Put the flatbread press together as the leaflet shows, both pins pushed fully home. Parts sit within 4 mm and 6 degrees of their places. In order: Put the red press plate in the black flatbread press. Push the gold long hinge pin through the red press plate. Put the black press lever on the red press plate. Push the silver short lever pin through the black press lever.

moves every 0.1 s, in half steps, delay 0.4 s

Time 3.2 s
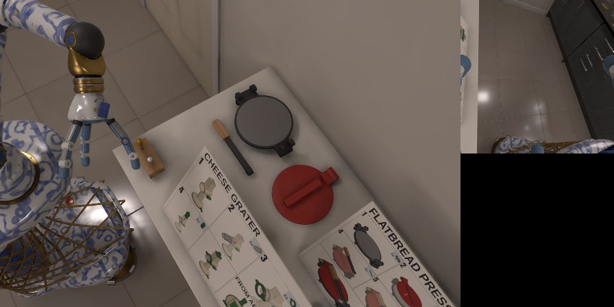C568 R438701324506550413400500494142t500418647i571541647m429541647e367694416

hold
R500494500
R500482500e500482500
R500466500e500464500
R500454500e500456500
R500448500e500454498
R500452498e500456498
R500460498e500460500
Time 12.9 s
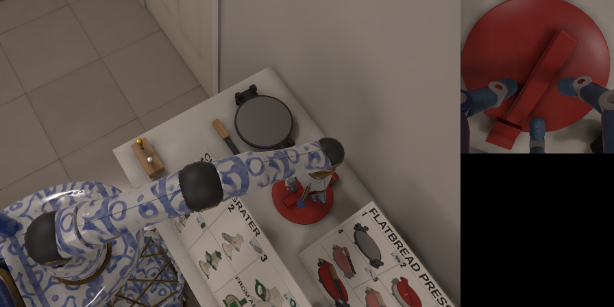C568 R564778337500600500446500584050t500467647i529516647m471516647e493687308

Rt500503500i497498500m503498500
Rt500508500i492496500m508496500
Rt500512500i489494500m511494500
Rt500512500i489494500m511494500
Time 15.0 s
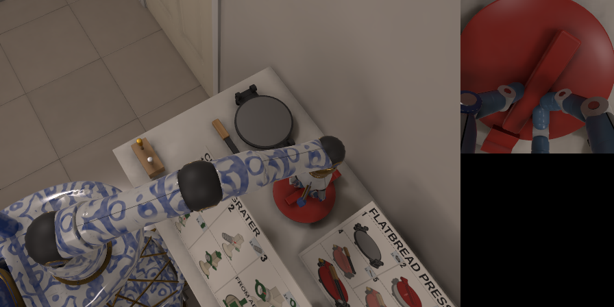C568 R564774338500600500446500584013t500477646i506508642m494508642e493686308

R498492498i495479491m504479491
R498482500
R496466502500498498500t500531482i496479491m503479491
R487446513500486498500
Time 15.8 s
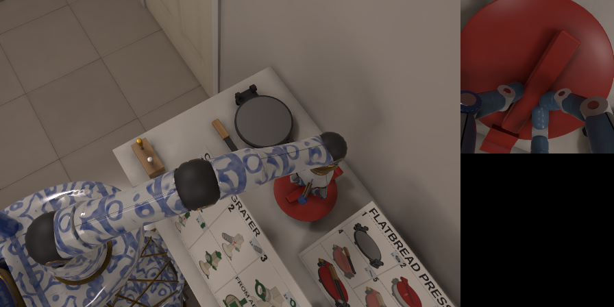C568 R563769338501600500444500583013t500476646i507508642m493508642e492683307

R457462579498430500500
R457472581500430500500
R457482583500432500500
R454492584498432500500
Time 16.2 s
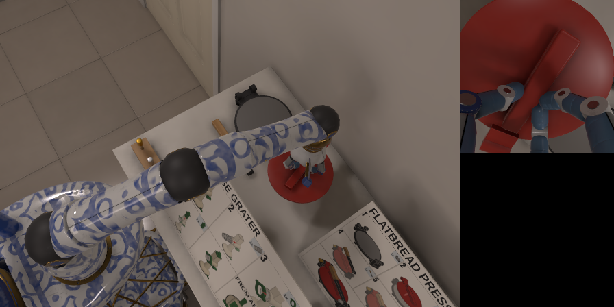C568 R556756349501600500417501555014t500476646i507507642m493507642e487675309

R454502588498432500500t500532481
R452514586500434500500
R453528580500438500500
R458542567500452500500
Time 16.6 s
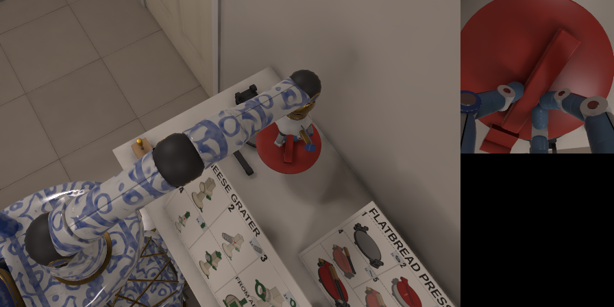C568 R546751367501600499400501505014t500476646i507507642m493507642e484673316

R468550549500468500500
R482542525
R491526509502496498500
R498508500
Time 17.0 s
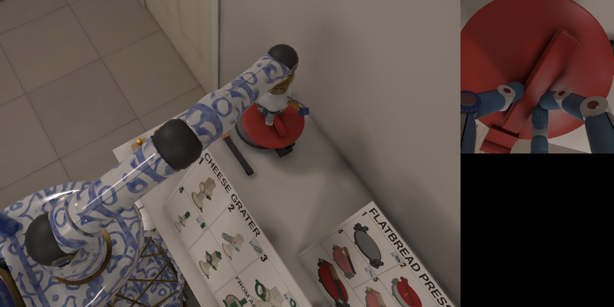C568 R536757386501600498410501457014t500476646i507507642m493508642e482679326

R500498498
Rt500532480i499479493m501479493
hold
hold
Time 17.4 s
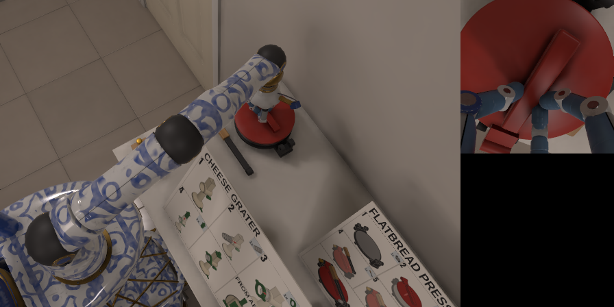C568 R533766391502600499415501448014t500476646i507508642m493508642e482683331

hold
hold
R500492498
hold
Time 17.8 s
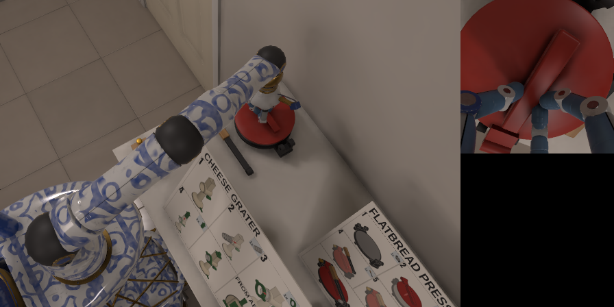C568 R533766391502600499415501448014t500476646i507507643m493507642e482683330

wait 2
R500498500500500502500
R500500500
R500504502500500502500
R500506502
R500510500
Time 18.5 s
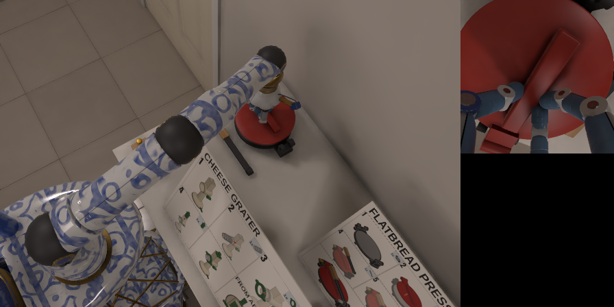C568 R533766391502600499415501448014t500476646i507507643m493507642e482683330

R500512500
R498514498
R498514498
R500506498
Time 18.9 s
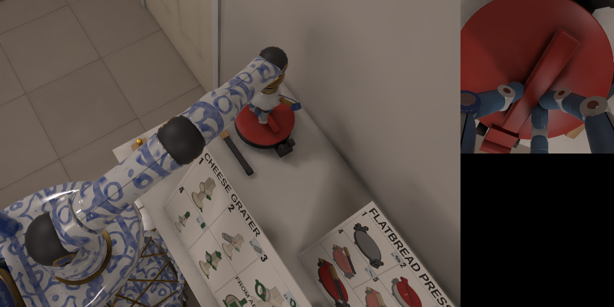C568 R533768391500600498415499448014t500476646i507507643m493507642e483686331

R500498500
hold
hold
R500498500t500518492i498490497m502490497
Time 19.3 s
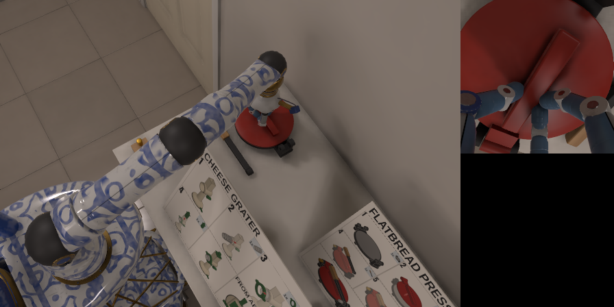C568 R533772391500600498415499448014t500476646i507507643m493507642e483688331

Rt500501500i499500500m501500500
Rt500499500i501500500m499500500
Rt500499500i502500500m498500500
Rt500499500i503500500m497500500
Rt500498499i503500500m497500500
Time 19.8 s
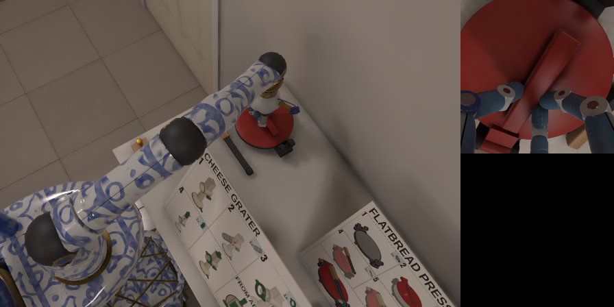C568 R533773391500600498415499448014t500475646i507508643m493508643e483688332

Rt500491499i516506502m485506502
Ri520507503m480507503
Rt500496501
Rt500501501i507503502m492503502
Rt500504500m498501501
Rt500503500
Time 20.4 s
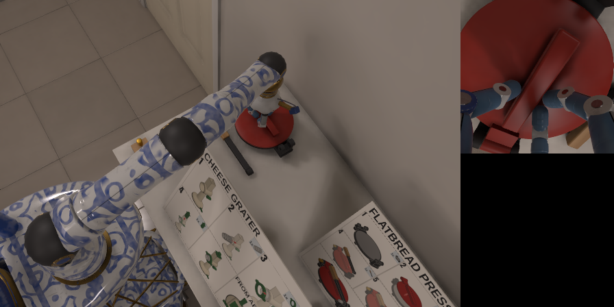C568 R533773391500600499415500448025t500470646i512510644m488510643e483688331

hold
hold
hold
R500488500t500502499i498498499m502499499
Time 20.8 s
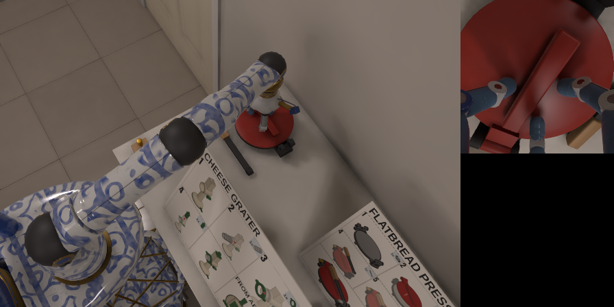C568 R533773391500600499415500448049t500467647i528516647m472516646e483688331

R496472500t500506498i493496498m506496498
R474458496498494500500t500502500i498499500m501499500
R451450492496486498500t500503499i496497499m504498499
R421450485491474493500t500497501i503501501m498501501
R397458479487462491500
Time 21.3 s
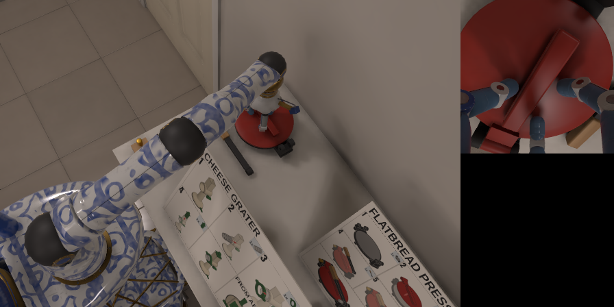C568 R533772391500600498415500448046t500469647i527516647m473516646e483687331

R388470476485456493500i503502501
R386476472480454494500
R386480472478456494500
R384484470478456496500
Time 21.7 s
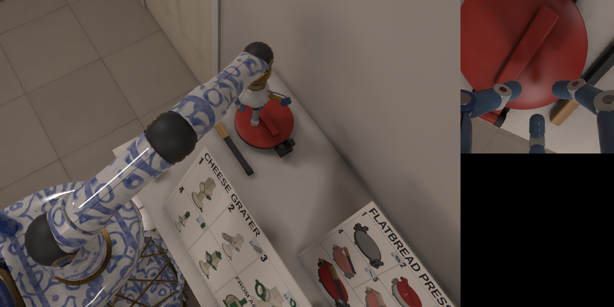C568 R523762389504600495421500439038t500472646i523513646m476514645e478673328

R384488468478454498500
R386490468476456498500
R386492468474456498500
R386494468472454500500
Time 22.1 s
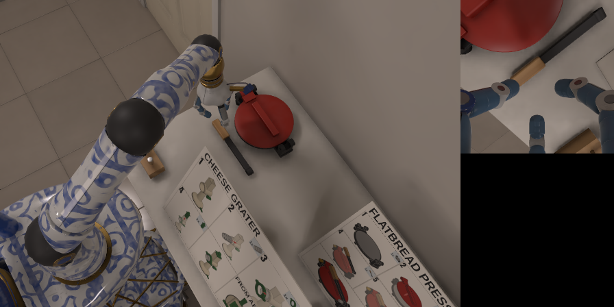C568 R498756383514598485445495416044t500470647i526515647m474515646e464657325

R389496466472456502500
R394500467470456503500
R408510470472462504500
R428520478478470504500
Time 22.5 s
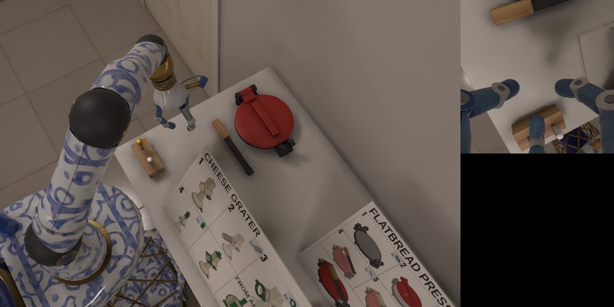C568 R473754376524594475476481405044t500470647i526515647m474515646e452649325

R459524486488484503500
R482526494
R494516497498500502500
hold
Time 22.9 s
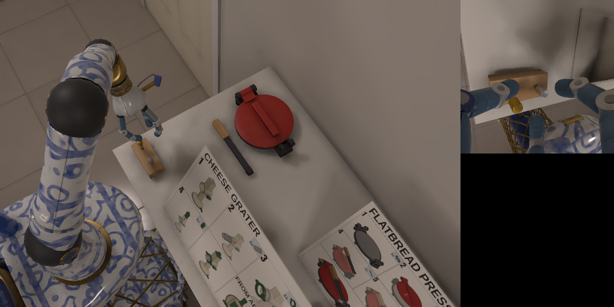C568 R451754368533588466507461408044t500470647i526515647m474515646e444648329

R500500500
hold
hold
hold
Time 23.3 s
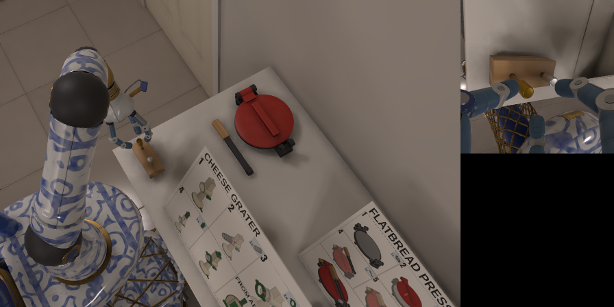C568 R446759366534586463514456411044t500470647i526515647m474515646e444650333

hold
R500500502
hold
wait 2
R500508500
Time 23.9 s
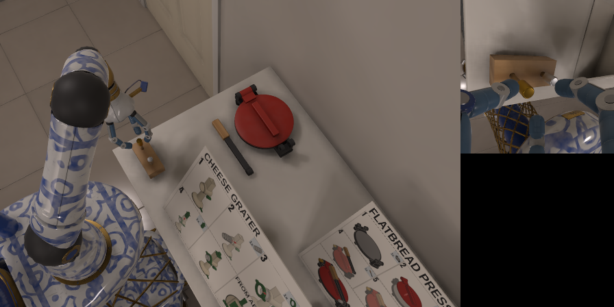C568 R446759366534586463514456411044t500470647i526515647m474515646e444650333

R500516500502500500500t500503500i497499500m502499500
R500522500t500505500i495498500m504498500
R500524500t500505500
R500520500t500504500i497498500m504498500
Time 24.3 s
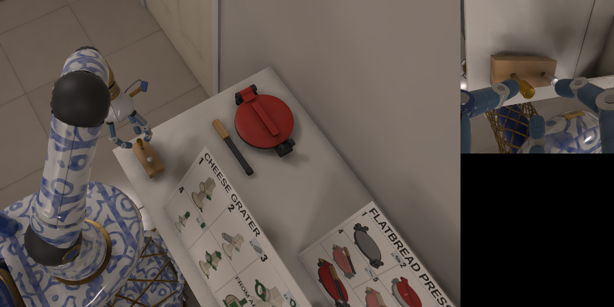C568 R445760367534586463514456411044t500470647i526515647m474515646e444651333

R500516500t500505498i494496497m506497498
Rt500501500i499499500m501500500
Rm500500501
hold
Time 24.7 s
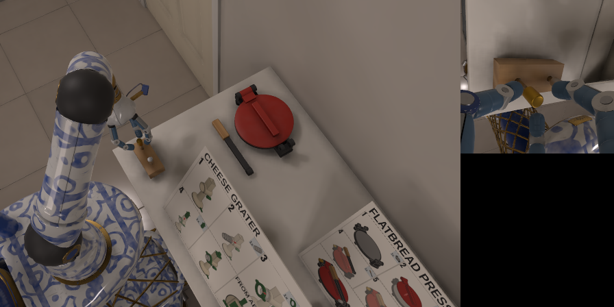C568 R446765367534586463514457411035t500475647i522513647m477513646e445653336

Rt500504501i497498501m503498501
R500500500t500505500m504497500
Rt500505500i495497500m505497500
Rt500506500i495497500m505497500
Rt500505500i495497500m505497500
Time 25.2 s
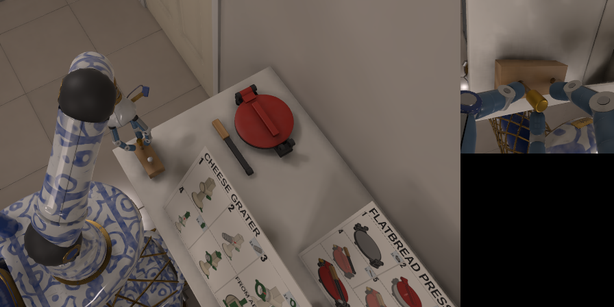C568 R445766367534587463514457411031t500476646i520512647m479512647e446654337

Rt500505500i495497500m505497500
Rt500506500i494497500m503498500
Rt500510495i487492492m513493492
Rt500519488i475485481m525486481
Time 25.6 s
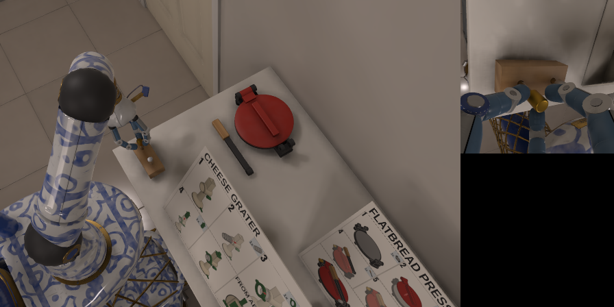C568 R445766367534587463514457411018t500484647i515509647m485509647e446654337

Rt500526482i467481471m534481471
Rt500525483i469483473m532482473
Rt500524484i470484475
R500496500
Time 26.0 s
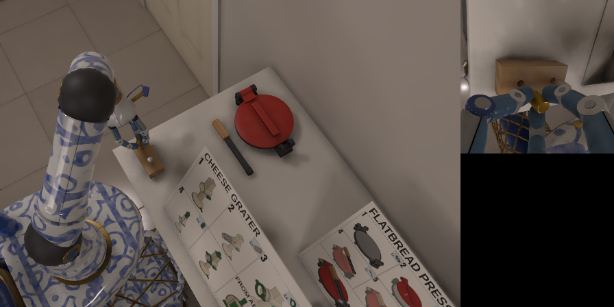C568 R445766367534587463514457411012t500487647i512507647m487507647e446654337

R500492500
R500484500
R500476498
R500468498
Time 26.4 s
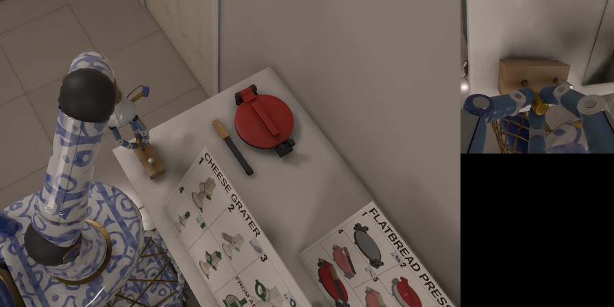C568 R445766367534587463514457411010t500488645i511506646m488507646e446654337

R500466500
R500470500
R500476500
R500484500
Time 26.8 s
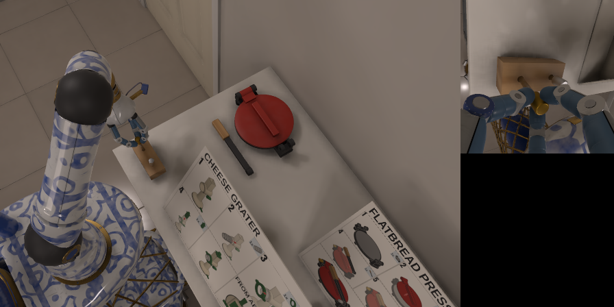C568 R445762367534587464514457411010t500488645i511506646m488507646e445652335

Rt500523485i469485475m532481473
hold
hold
R504486502500502498500
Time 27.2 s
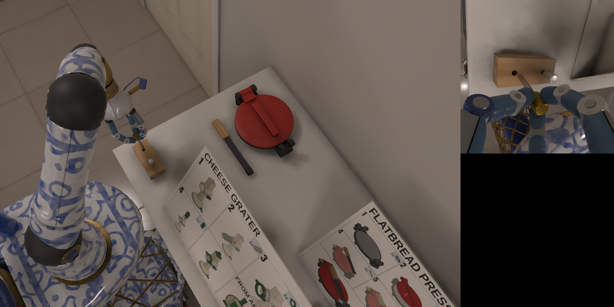C568 R445756367534587464514457411009t500488645i511506646m488507646e444649331

R510474505502504496500
R521472512513510485500
R534476519523516470500
R546488528534524459500
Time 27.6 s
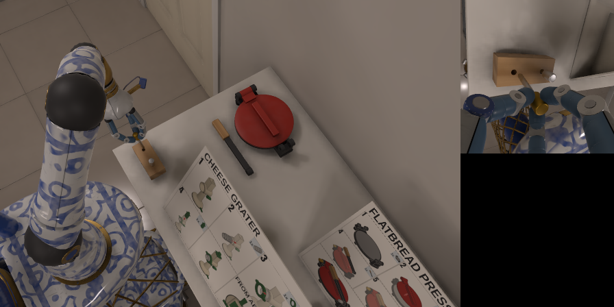C568 R445755367534587463514457411009t500488645i510506646m487507646e443649331

R557498535544528452500
R561506535552528452500
R559514535554526457500
R555518535556522461500
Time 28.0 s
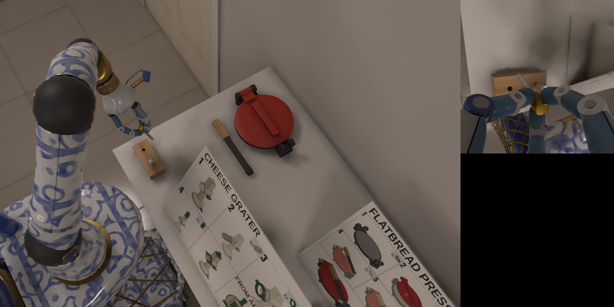C568 R452750370545584470499468405009t500488645i510506646m487507646e440646328

R553522533555518465500
R552524531555516469500e507524535
R552528531555514473500
R552532531554510475500
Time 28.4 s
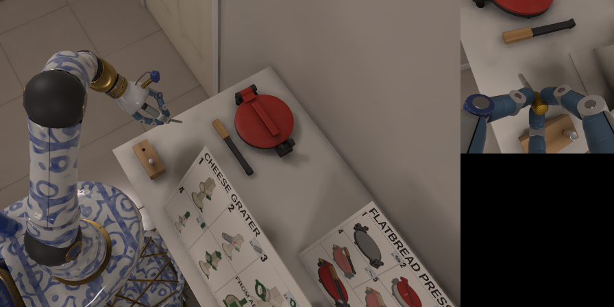C568 R466752379567573489473510404009t500488645i510506646m487507646e436646331

R552536531556508477500
R552542531558506481500
R552548531558504483500
R548556528549502486500
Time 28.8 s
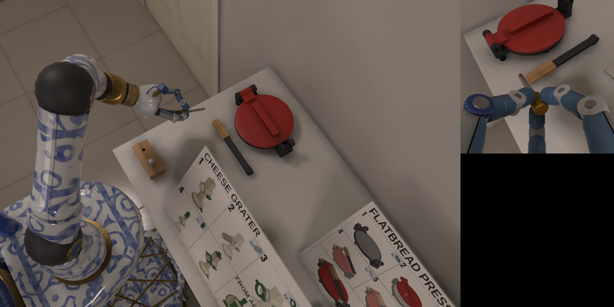C568 R478757386582557506469553421009t500488645i510506646m487507646e437651339

R542560524535500489500
R529548517519498494500
R515534509
R506516503t499523485i469486475
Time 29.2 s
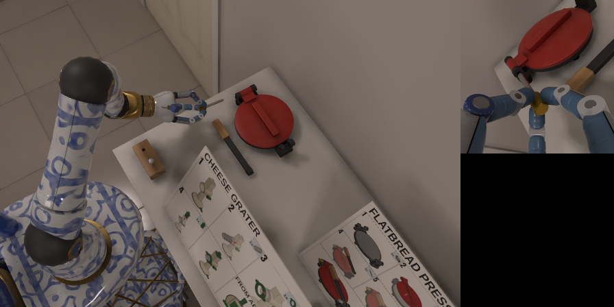C568 R490766394590538522476584452009t500488645i510506646m487507646e441664350

hold
hold
R502502502502498500500
R505502506
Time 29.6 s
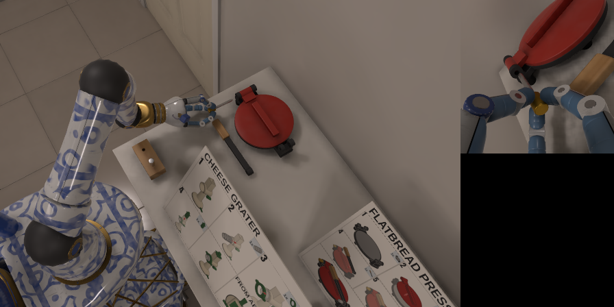C568 R496775397591532526479590462009t500488645i510506646m487507646e445677357

R507502509500496500500
R509502507
R511500507
R511500507
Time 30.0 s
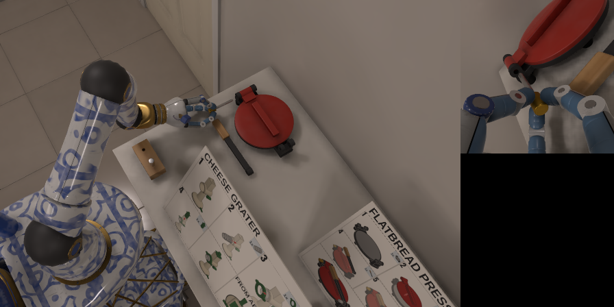C568 R496775398591532527479591463009t500488645i510507646m487507646e445677358

R512500505
R513498507
R517498512t499523485i470486476
R523500514t499523485e514508497
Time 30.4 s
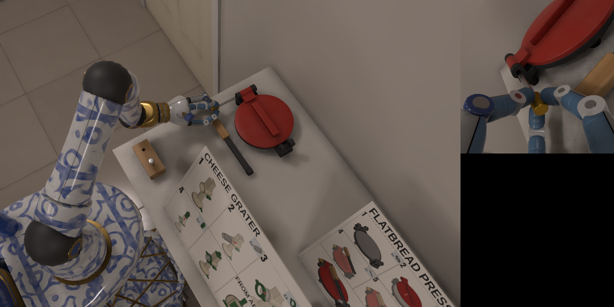C568 R498775400590532529480590462009t500488645i510507646m487507646e446678358

R525500514t499523485e514508497
R527498514t499523485e512506497
R525498514t499522485
R525500516t499522485
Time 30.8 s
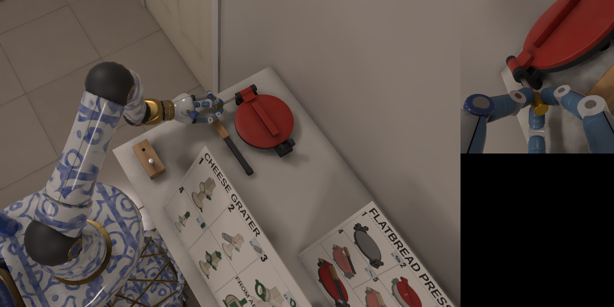C568 R502775402590532529480590462009t500488645i510507646m487507646e447678357

R525500516t499522485m533481472
R525500514t499522486i470486477
R519498512t499522486
R513498507t499522486m533482472
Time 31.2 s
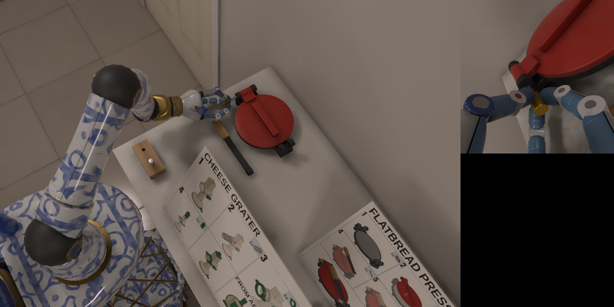C568 R507775405590532529480590462009t500488645i510507646m487507646e450680357

R508498505t499522487
Rt499521487
Rt499520488
Rt498520488
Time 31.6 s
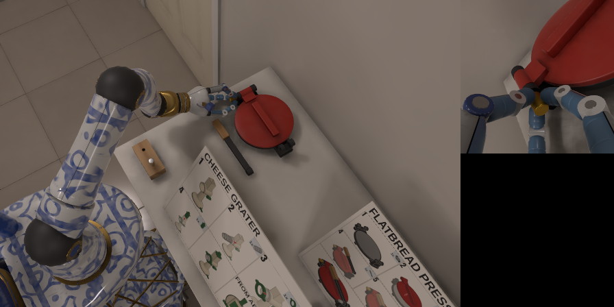C568 R512775408590532529480590462009t500489645i510507646m487507646e452681357

Rt499515491i477488483m527484480
Rt500505498i491495496m510494495
Rt500499500i500500501m500500501
Rt500498500i501500500m499500500
Rt500497500i501500499m499500499
Rt500496501i501501499m499500499
Rt500491502i505503499m496502499
